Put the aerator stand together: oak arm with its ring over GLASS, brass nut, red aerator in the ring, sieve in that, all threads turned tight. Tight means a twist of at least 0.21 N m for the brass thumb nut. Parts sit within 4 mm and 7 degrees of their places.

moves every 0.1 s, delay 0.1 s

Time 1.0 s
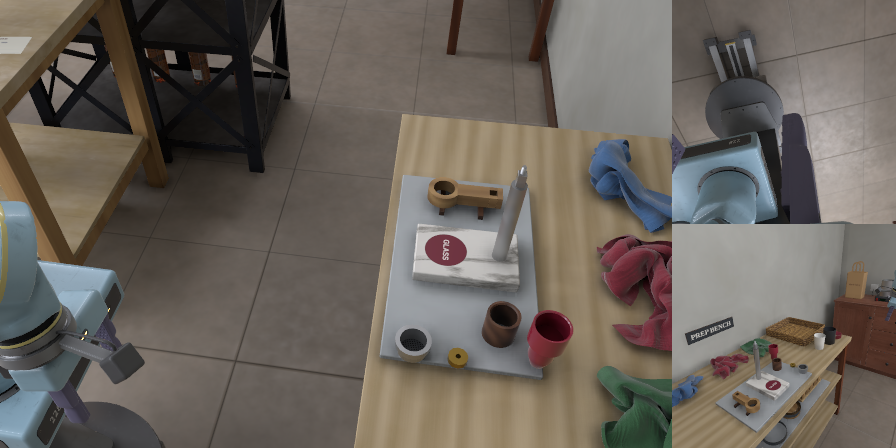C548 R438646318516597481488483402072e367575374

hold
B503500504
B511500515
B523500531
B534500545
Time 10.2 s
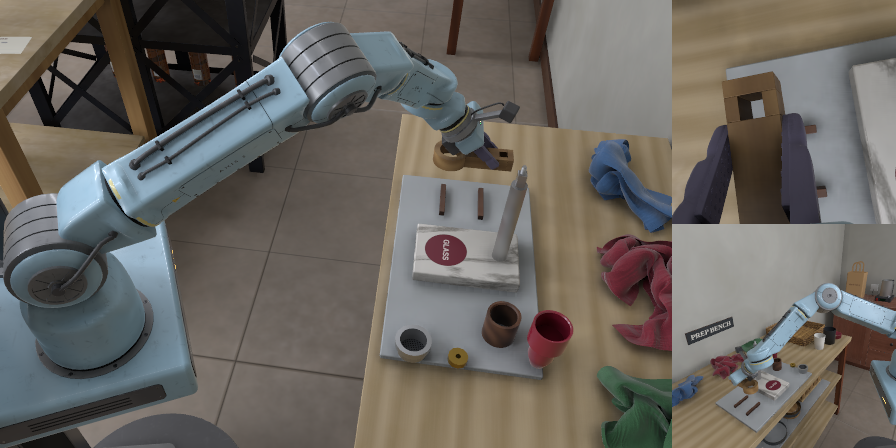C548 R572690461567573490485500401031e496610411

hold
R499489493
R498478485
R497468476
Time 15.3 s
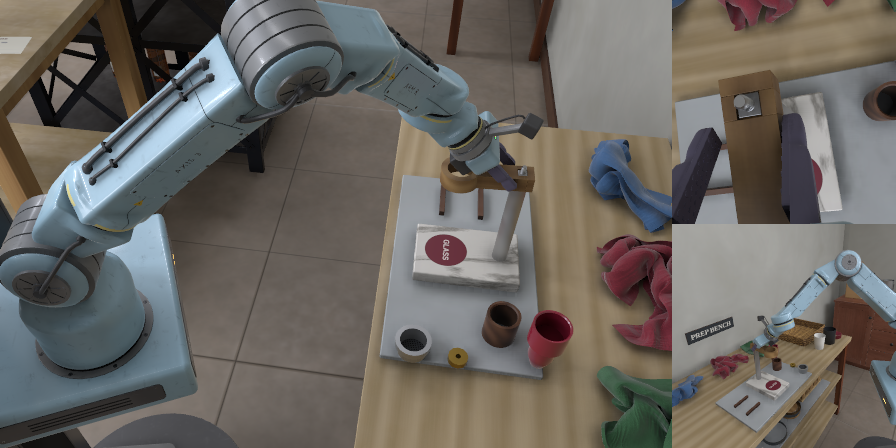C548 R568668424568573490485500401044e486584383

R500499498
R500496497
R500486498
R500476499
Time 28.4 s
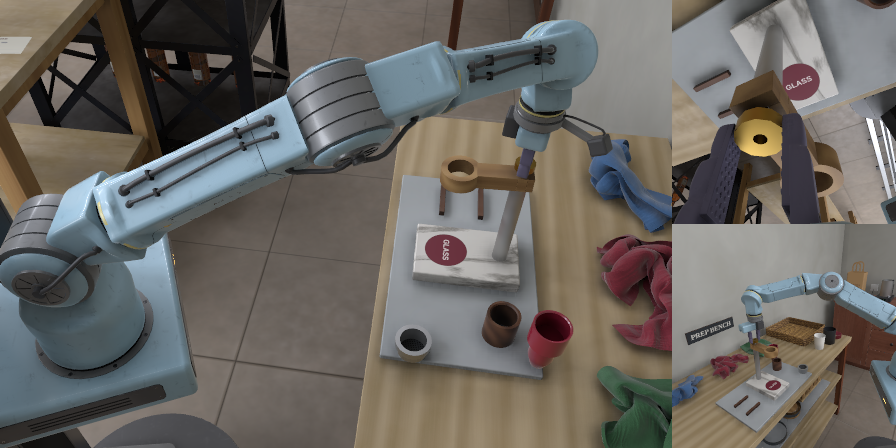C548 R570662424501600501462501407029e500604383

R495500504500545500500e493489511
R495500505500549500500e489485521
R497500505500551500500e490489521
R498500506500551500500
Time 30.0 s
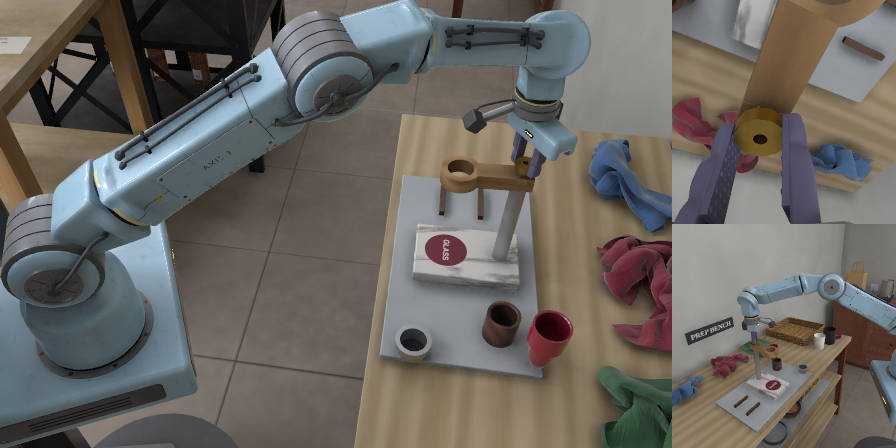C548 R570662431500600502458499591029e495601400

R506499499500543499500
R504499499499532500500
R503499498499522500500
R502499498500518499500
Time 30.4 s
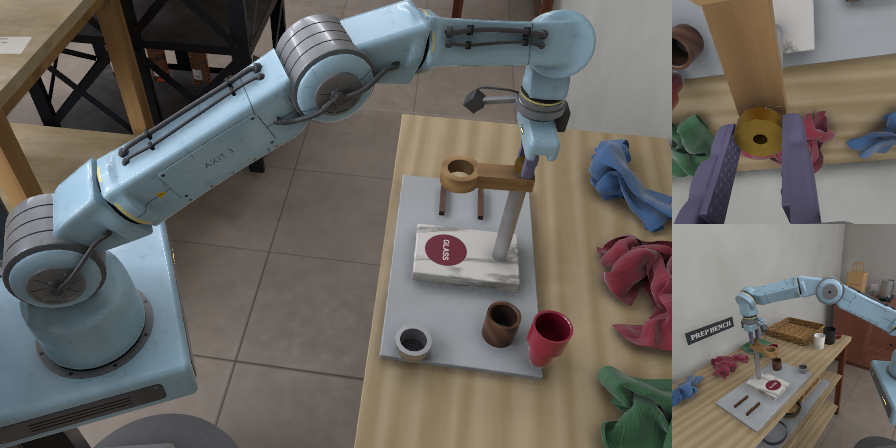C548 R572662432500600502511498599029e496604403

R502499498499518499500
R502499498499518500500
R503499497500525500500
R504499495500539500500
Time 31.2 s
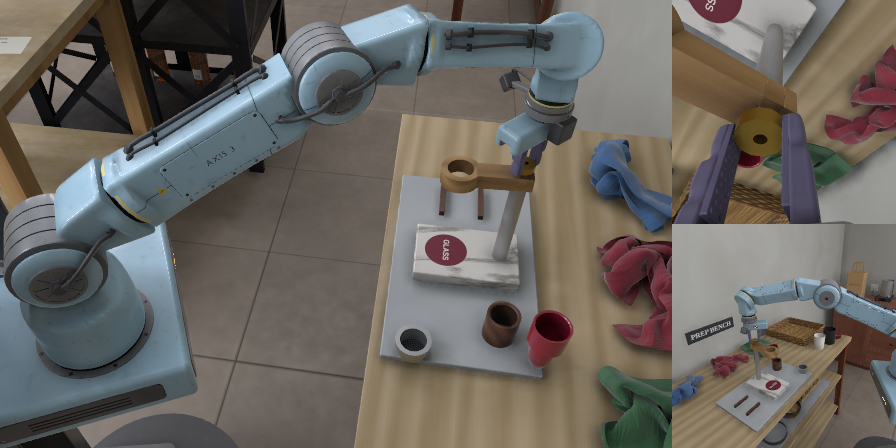C548 R575662430501600502585499552029e497607406

hold
hold
R500499498499500500510
R500499498499500500509
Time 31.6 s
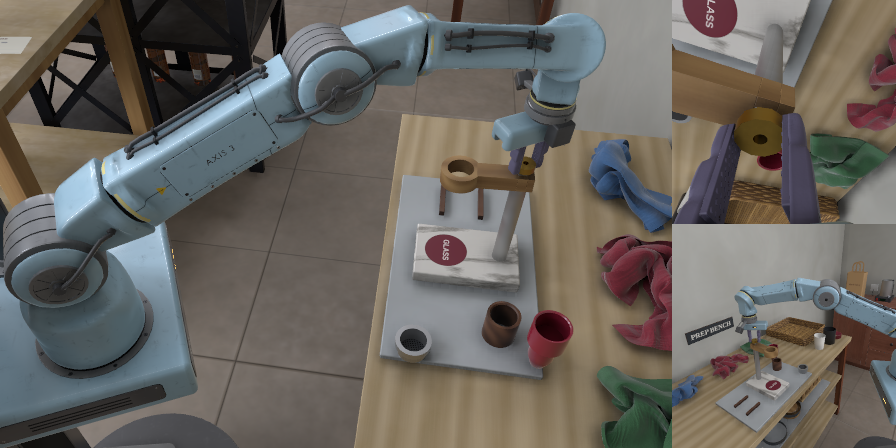C548 R575662429500600502592499538029e497608407

R499500499500499500500
hold
R499500500500497500500
R499500503500482500500
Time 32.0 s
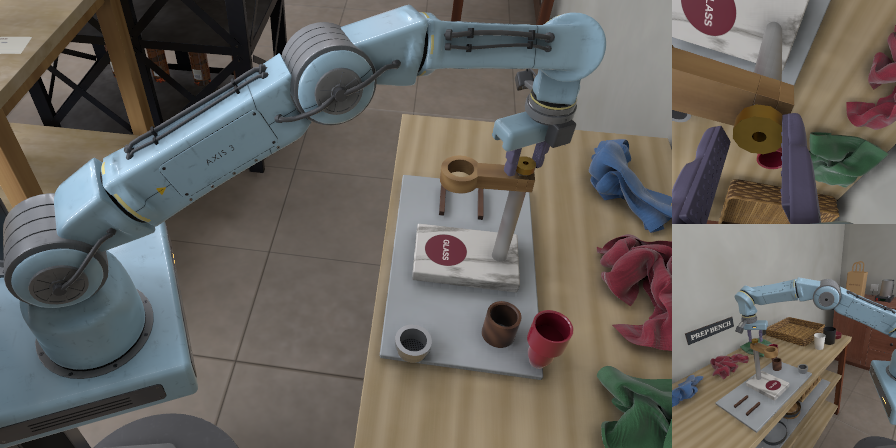C548 R575662429501600501592499538038e497607407

R498500508500464501500
R496501509500452501500
R495501507500447500500
R493500504500445500500
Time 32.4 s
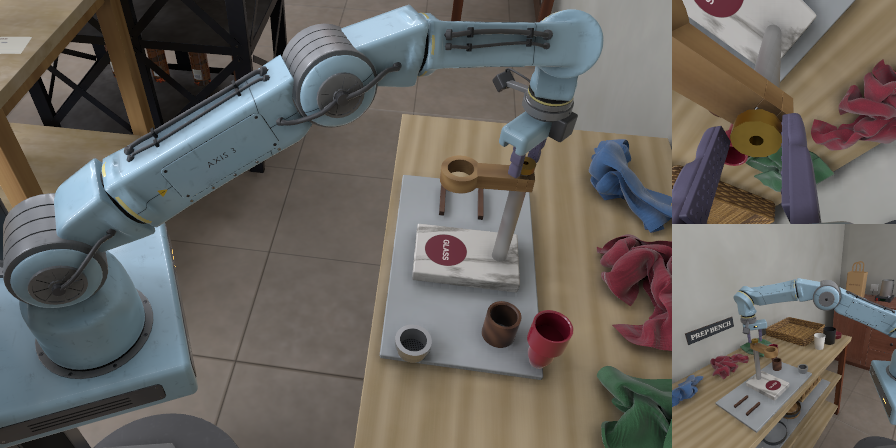C548 R575662432500600501566499575038e497608406

R491500502500445500500e497488490
R491500501500446500500e497487488
R492499498500448500500
R492500497499447500500
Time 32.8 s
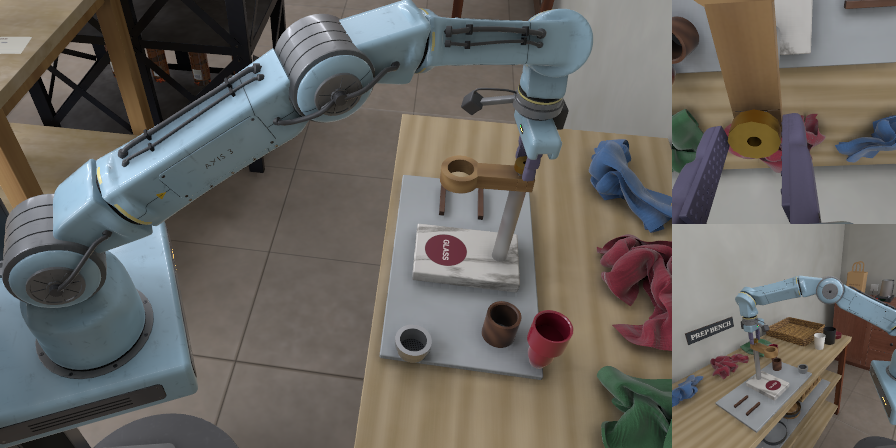C548 R571662432501600502489498599038e496603402

R493500496499447500500
R493500494500446500500
R495500492500446500500
R497500492500447500500
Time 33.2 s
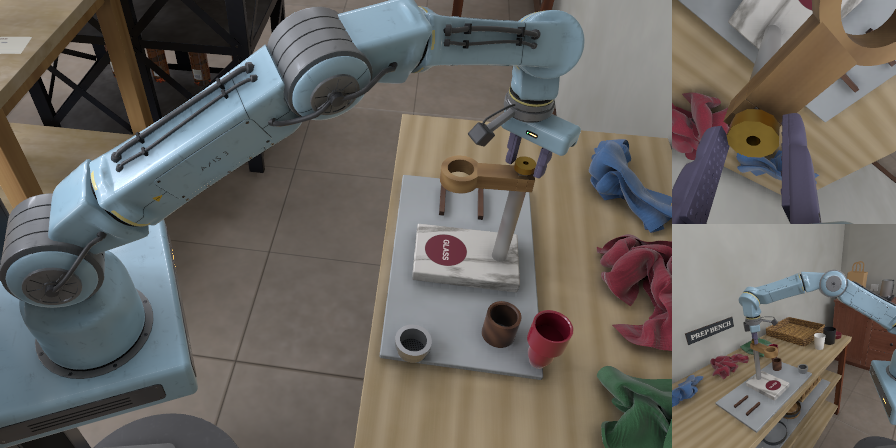C548 R568662431501600501420500560038e495598397

R498500493500449501500
R500500492500450501500
R502500492500450500500
R503500493500452500500e506505484
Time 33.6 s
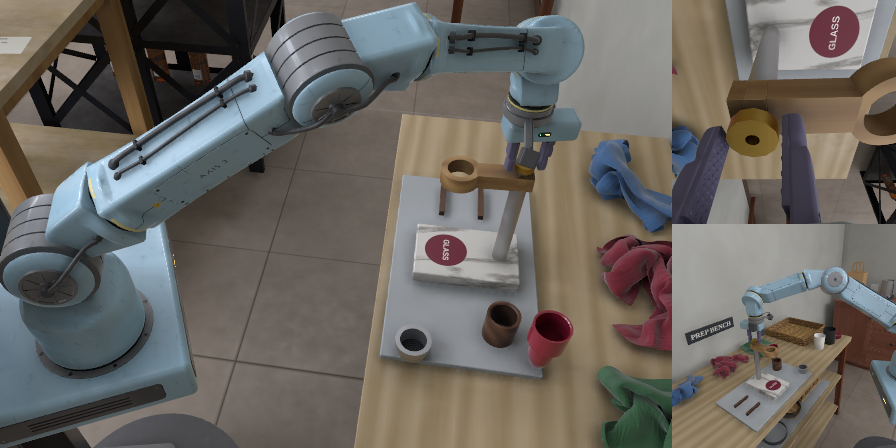C548 R567662427500600501401500485038e495597392

R504500493500451500500e510511477
R505500494500455500500e510514479
R505500496500460500500e508512487
R505500499500470500500e505509495
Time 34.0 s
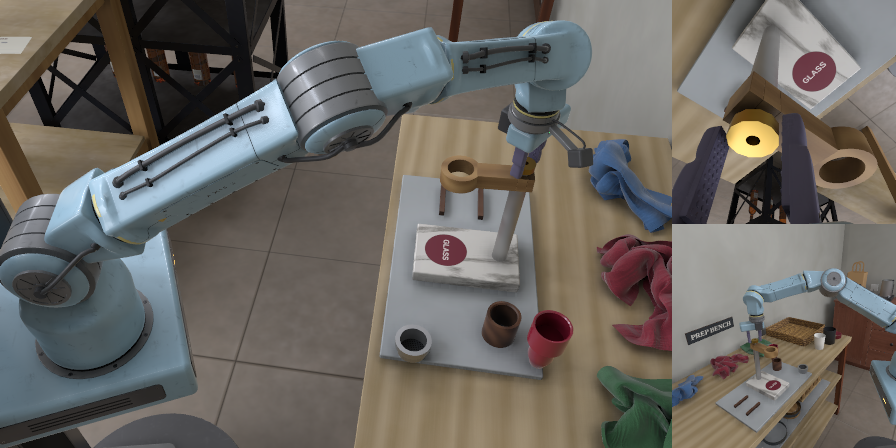C548 R569662424501600501436501423038e499601383

R504500501500483500500
R502500502500493500481
hold
hold
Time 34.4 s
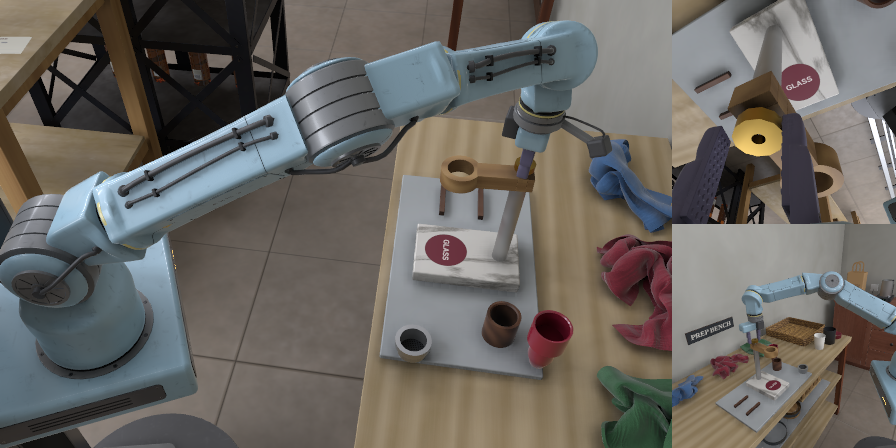C548 R570662424501600501462501408035e500604383

hold
hold
hold
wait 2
R498500501500517500500
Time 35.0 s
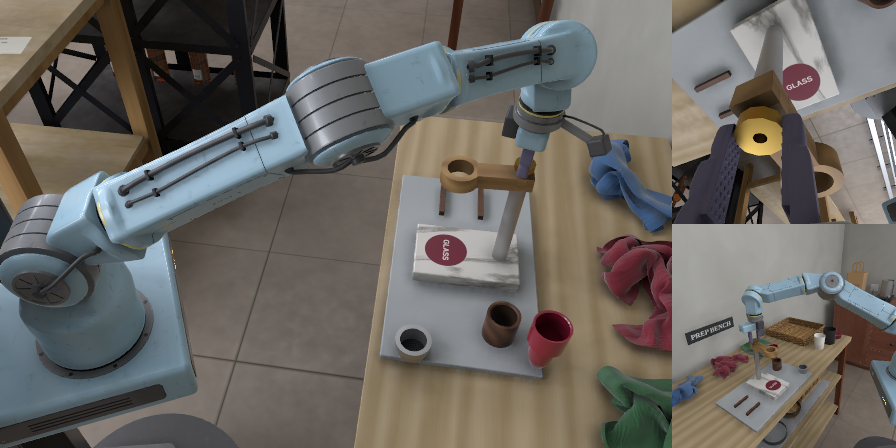C548 R570662424501600501462501407029e500604383

R496500502500534500500
R495500504500543500500e493489511
R495500505500548500500e489485521
R496500505500551500500e491489521
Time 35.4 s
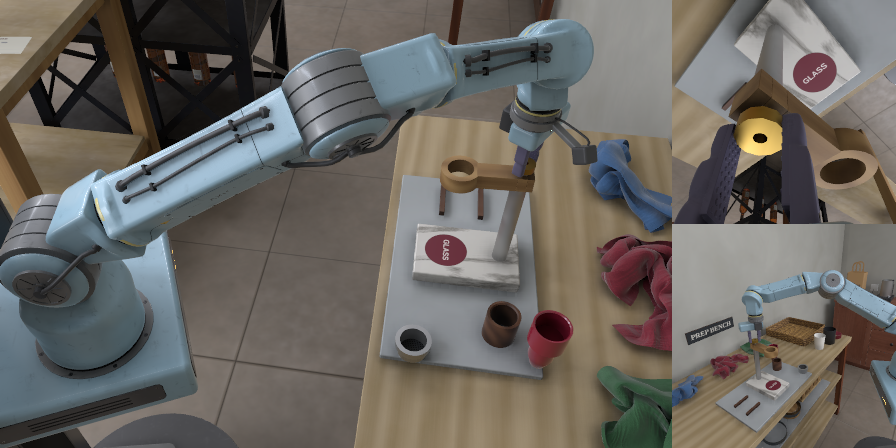C548 R569662425501600501427501431029e499602385

R498500506500551500500
R499500506500552500500
R500500506500552500500
R502500506500553500500
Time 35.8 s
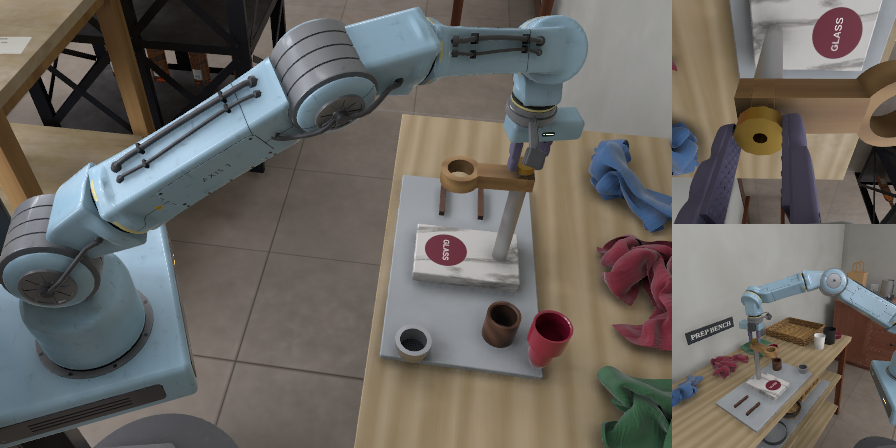C548 R568662428500600501400500501029e496599393

R503500505500553499500
R503500504500542499500
R502500502500529500500
R502500501500520500500
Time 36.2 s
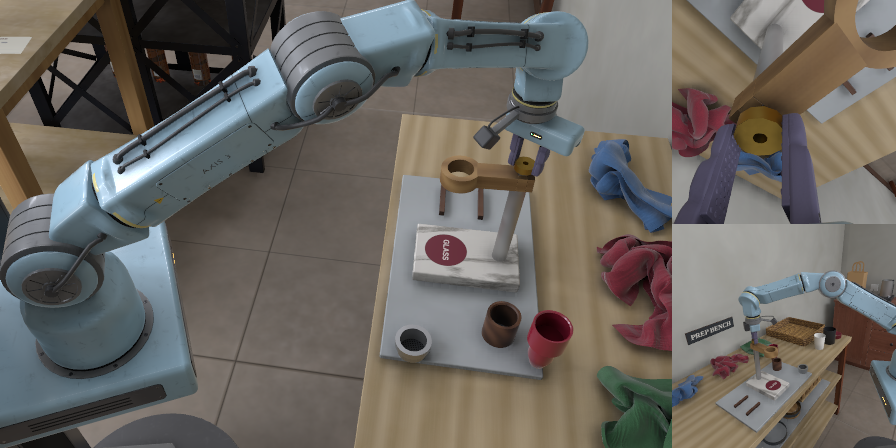C548 R569662431500600501427499568029e495600398

R502500501500518500500
R502500501500518500500
R502500500500518499500
R503500501500528499500
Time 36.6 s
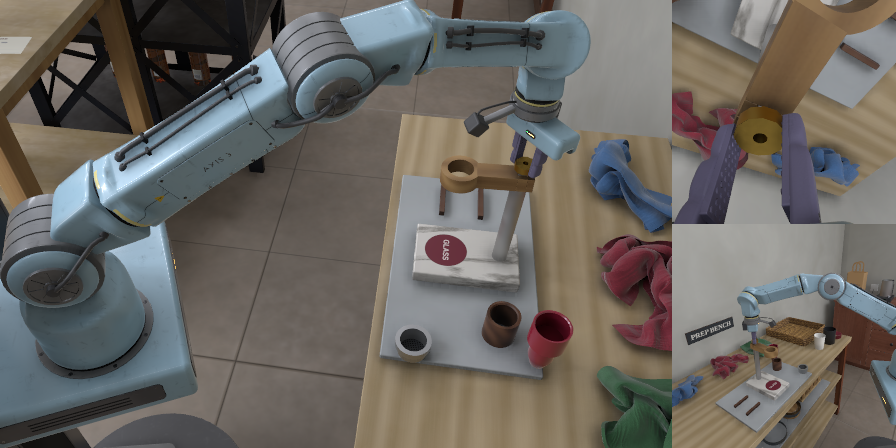C548 R570662431500600501450499587029e496601400

R505500500500543500500
R506500500500551500500
R506500498500554500500
R505500498500542500500
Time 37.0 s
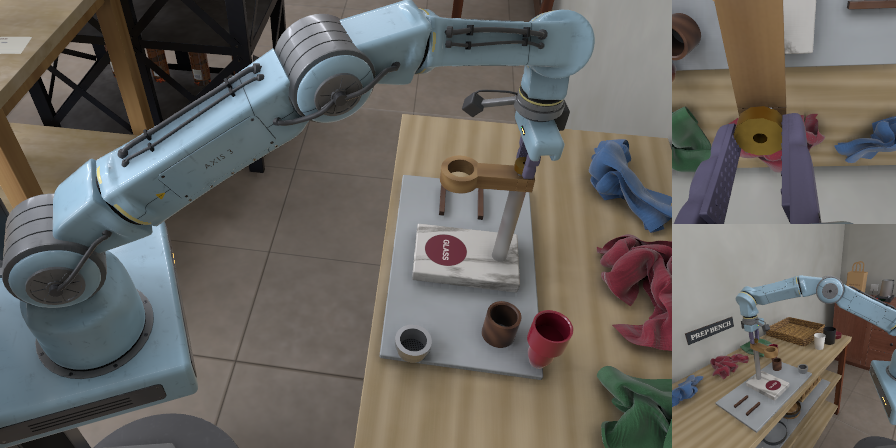C548 R572662432501600502507498600029e496604403

R503500498500528500500
R502500498500520500500
R502500498500518500500
R501500498500518500500
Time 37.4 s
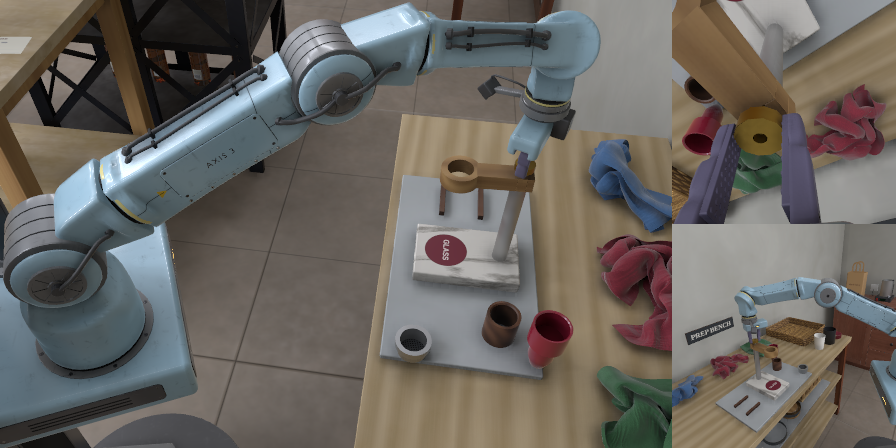C548 R574662431500600502554498584029e497606405

R501500498500518500500
R502500496500528500500
R502500494500543500500
R502500493499551500500
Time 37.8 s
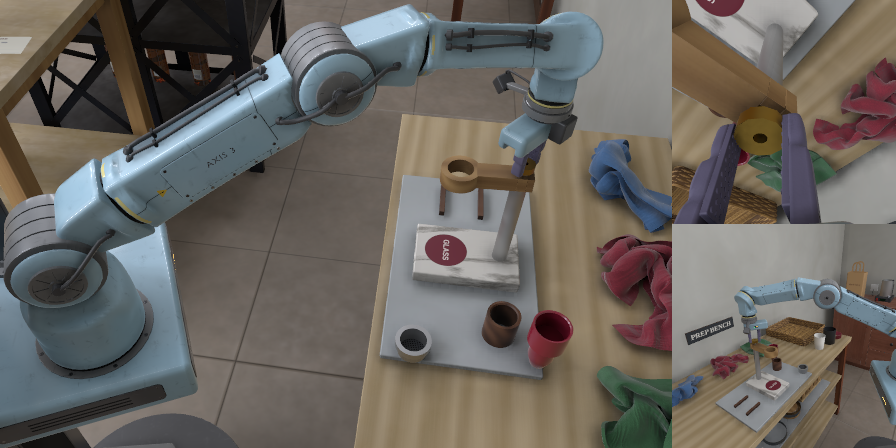C548 R575662430500600502579499562029e497607406

R501500493499553500500
R499500492500553499500
R498500492500554499500
R496500493499554500500e495493503
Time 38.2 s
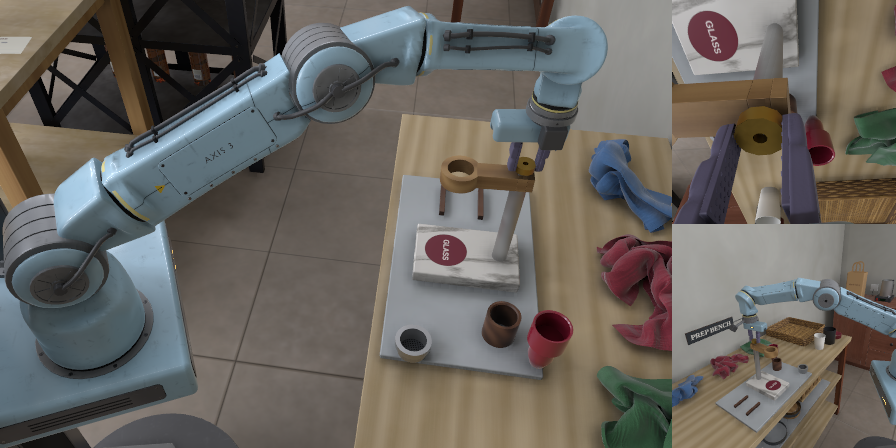C548 R575662427501600502599500488029e496607408

R495500494499552500500
R495500495499549500500
R494499496499543500500
R496499498499527500500
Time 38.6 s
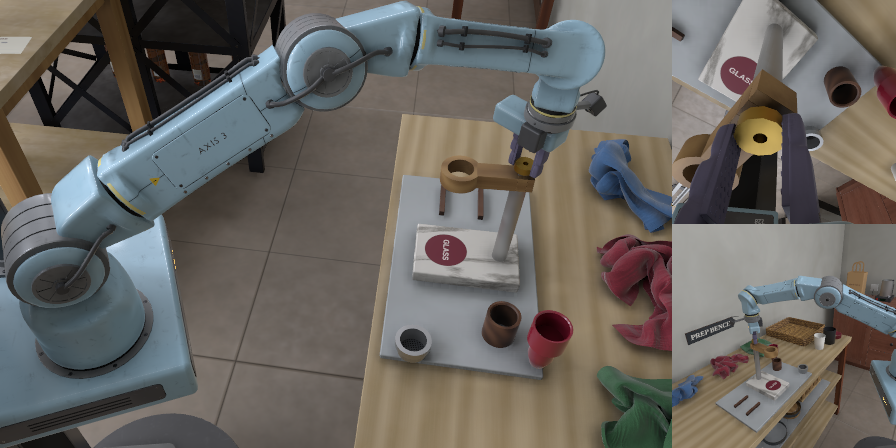C548 R574662425500600502560501420029e494605410

R498499499499511500500
hold
R499499499
hold
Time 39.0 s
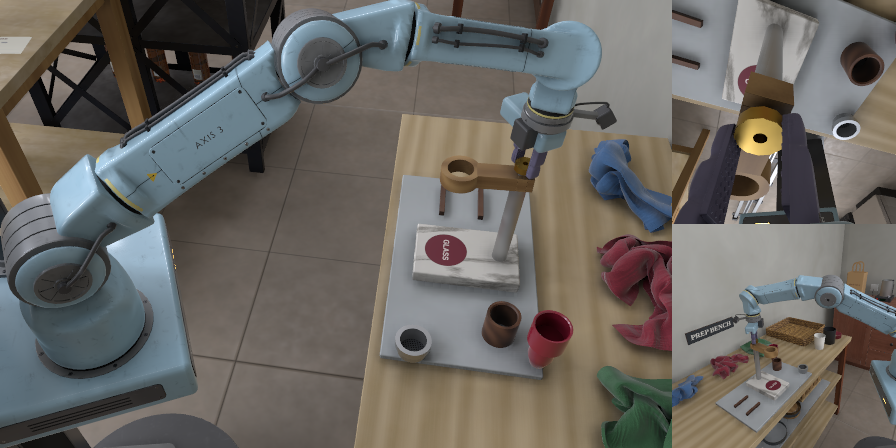C548 R573662425500600502539501408029e493604411

R499499499499500500510
R499499499499500500509
hold
hold
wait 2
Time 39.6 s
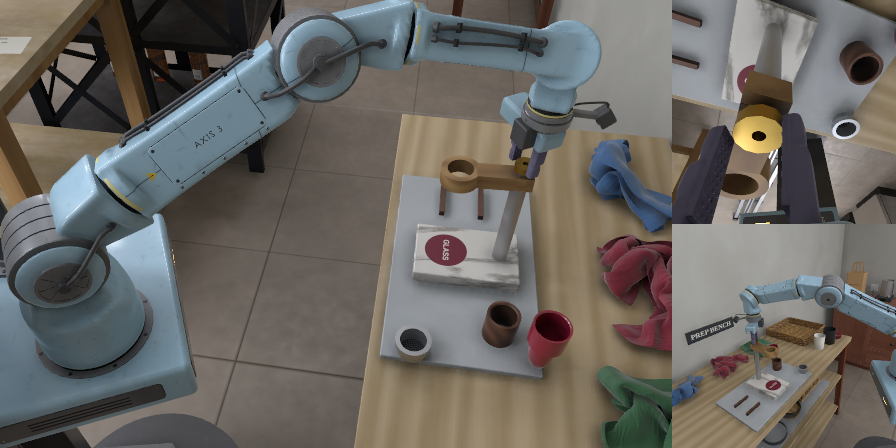C548 R573662424501600501538501408038e493604411

R500501500500499500500
R503501500500486500500
R507501501500467500500
R508501503500455500500
